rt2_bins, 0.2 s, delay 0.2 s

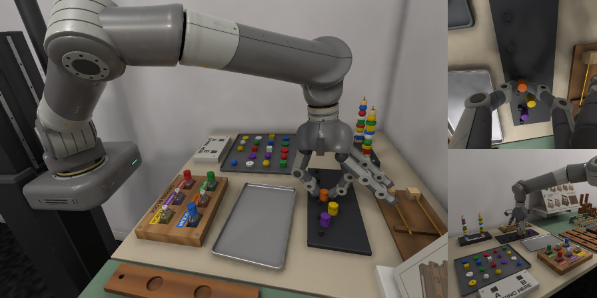R 720 -29 40, 7 -2 -100, 96 -27 8, 13, tips 0 -20 175, 30 125 157, 0 17 178, -30 125 157. Base. Camera 606 -521 391, -20 88 -43, 98 17 -11

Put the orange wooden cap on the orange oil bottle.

0 126 128 136 128 128 132 255 128 128 128 128 128 128 128 128 128 128 128 128 128 128 128
